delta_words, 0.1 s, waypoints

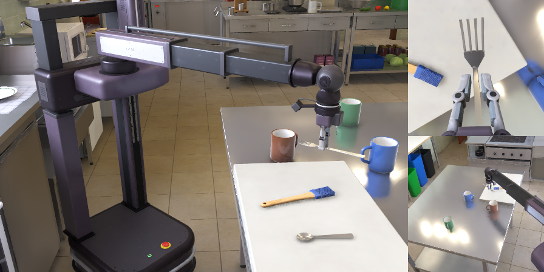R 333 505 1078, 0 100 0, 58 0 82, 13. Camera 1517, -1 40 92, 100 2 0

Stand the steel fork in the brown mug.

R up 3 tipaway 0 close 13
